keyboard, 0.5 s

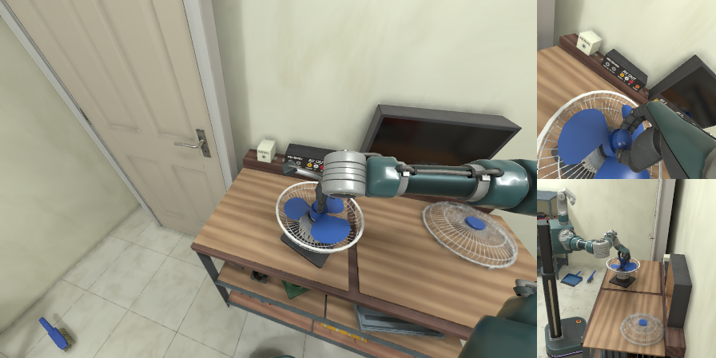R 150 402 341, -1 100 0, 34 1 94, 28, tips 13 24 124, 24 66 125, 6 67 125, -10 42 56, -22 42 51. Base. Camera 593, 0 67 74, 100 0 0

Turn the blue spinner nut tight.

> s1 e50 x15
